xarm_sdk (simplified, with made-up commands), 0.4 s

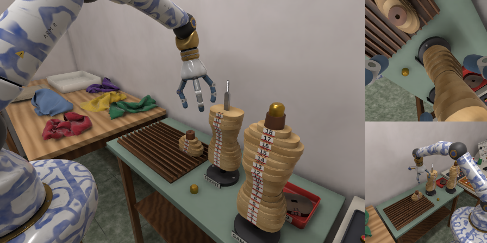R 621 25 1007, 3 -23 -97, 32 -92 23, 97, tips 0 -57 146, 49 28 147, -49 28 147. Base. Camera 121 -441 1275, 60 67 -44, 73 -68 -4
arm.set_servo_cartesian([621.3, 24.6, 1006.8, 166.9, 2.6, 18.3])
arm.set_gripper_position(581)
arm.move_thumb(0.0, -56.6, 146.5)
arm.move_index(49.1, 28.0, 146.8)
arm.move_middle(-48.9, 28.3, 146.6)
base.move(0.0, 0.0, 0.0)

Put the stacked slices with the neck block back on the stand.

arm.set_servo_cartesian([625.8, 46.3, 976.7, 170.5, 3.6, 35.7])
arm.set_gripper_position(584)
arm.move_thumb(0.0, -56.8, 146.5)
arm.move_index(49.4, 28.1, 146.8)
arm.move_middle(-48.9, 28.9, 146.6)
